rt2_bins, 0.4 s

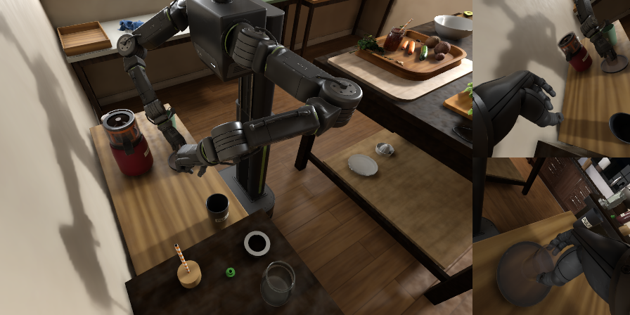R 299 19 81, 0 -1 -100, -33 94 -1, 45, tips 13 9 105, 21 67 105, 5 67 105, -8 34 51, -18 33 46. L 373 399 369, 8 -12 -99, -56 81 -14, 21, tips 12 -16 104, 17 -61 105, 4 -38 98, -8 -34 55, -18 -33 50. Base. Camera 501 835 887, -35 -58 -73, -86 51 0

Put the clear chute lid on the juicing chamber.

0 128 128 168 128 128 128 159 128 128 128 128 128 128 128 128 128 128 128 127 128 129 127 128 128 128 128 128 128 191 128 128 128 128 128 128 128 128 128 128 128 128 128 128 128 128 128 128
